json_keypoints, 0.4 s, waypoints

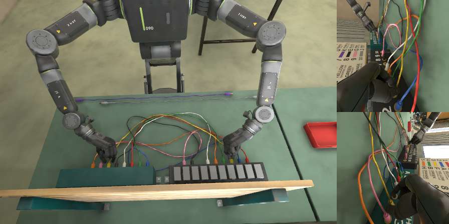R 628 -243 62, 72 2 -69, -1 100 1, 9, tips 15 30 124, 15 64 126, 7 43 74, -10 41 66, -22 39 59. L 641 289 61, 71 -4 -70, 4 100 -2, 0, tips 18 -40 124, 18 -50 125, 6 -44 65, -10 -41 57, -21 -40 52. Base. Camera 832 32 809, -50 -1 -87, 4 100 -3
{"right": {"points": [540.8, -245.6, 144.7, 627.9, -257.8, 61.8, 627.5, -228.7, 62.2], "thumb": [14.8, 29.8, 124.1], "index": [15.0, 64.4, 125.6], "middle": [6.6, 43.3, 73.9], "ring": [-10.0, 40.6, 66.2], "little": [-21.7, 39.1, 59.4]}, "left": {"points": [555.5, 293.8, 145.6, 641.4, 299.0, 61.3, 640.6, 279.0, 61.7], "thumb": [18.4, -39.9, 124.5], "index": [18.1, -50.2, 125.3], "middle": [6.1, -43.6, 64.8], "ring": [-9.7, -40.5, 57.4], "little": [-21.4, -40.4, 52.2]}, "base": [0.0, 0.0, 0.000]}

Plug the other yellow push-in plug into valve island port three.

{"right": {"points": [543.5, -245.5, 143.2, 630.5, -257.6, 60.1, 630.1, -228.7, 60.5], "thumb": [14.7, 29.3, 124.2], "index": [14.6, 64.1, 125.6], "middle": [6.5, 43.3, 73.6], "ring": [-10.0, 40.6, 65.8], "little": [-21.5, 39.1, 59.5]}, "left": {"points": [549.3, 294.0, 142.9, 635.9, 299.7, 59.4, 635.2, 279.7, 59.8], "thumb": [16.1, -52.5, 120.7], "index": [19.1, -38.2, 120.3], "middle": [6.1, -44.6, 62.8], "ring": [-9.7, -41.9, 56.0], "little": [-21.5, -41.7, 50.7]}, "base": [0.4, 0.0, -0.001]}
